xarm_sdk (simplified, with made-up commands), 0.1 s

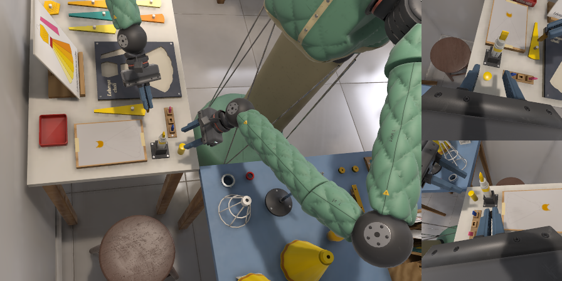R 601 -110 139, 20 74 -64, 97 -26 -1, 5. L 554 44 113, 56 -32 -76, -49 -87 0, 50. Camera 986 332 1171, -41 -20 -89, -76 61 22
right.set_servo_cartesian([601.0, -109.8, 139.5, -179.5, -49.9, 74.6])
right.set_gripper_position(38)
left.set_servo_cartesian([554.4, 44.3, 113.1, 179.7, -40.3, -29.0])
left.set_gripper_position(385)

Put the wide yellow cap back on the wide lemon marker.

right.set_servo_cartesian([601.4, -110.0, 139.2, -179.4, -50.0, 74.6])
right.set_gripper_position(1)
left.set_servo_cartesian([550.0, 49.8, 86.0, 180.1, -39.9, -29.3])
